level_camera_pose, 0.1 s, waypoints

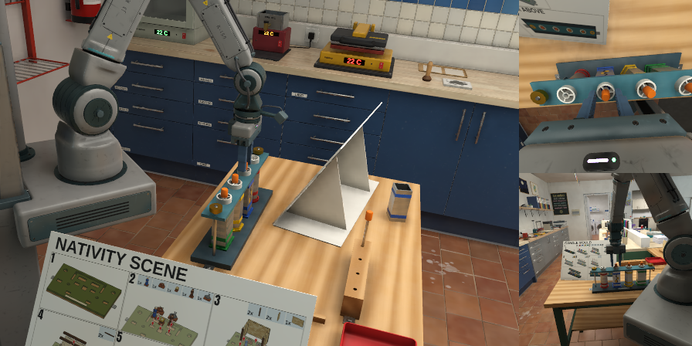R 4 552 1150, 1 100 0, -27 0 -96, 34. Base. Camera 714, 3 45 89, 100 -8 0
R501638538501600500473500404034 B500500500

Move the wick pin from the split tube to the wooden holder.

R501638538501600500472500404009
